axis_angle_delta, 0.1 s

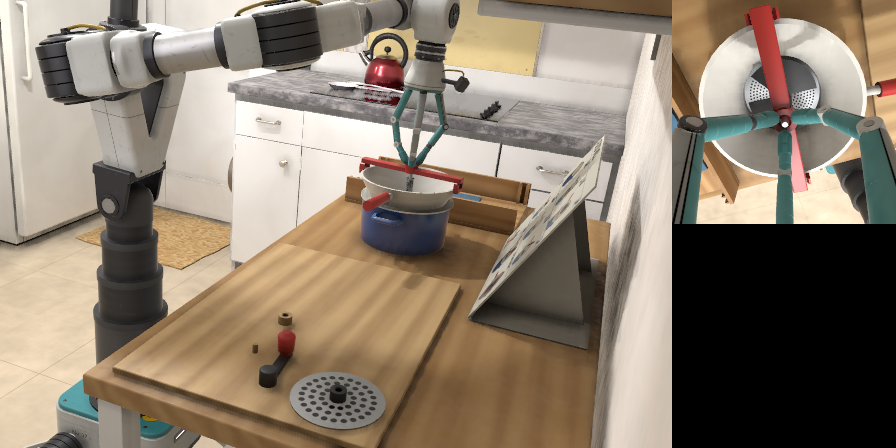R 571 169 178, -3 -3 -100, -76 -65 4, 14, tips 0 -12 198, 13 7 199, -11 8 199. Base. Camera 862 -1174 531, -29 89 -35, 94 34 8

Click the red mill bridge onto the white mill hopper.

position: 0.0 0.0 -1.5; rotation: 0.72 -0.11 -0.69 0.1; gripper: 0.0; thumb: 0.0 1.7 -0.6; index: -2.2 -1.3 -1.0; middle: 2.3 -1.4 -1.1
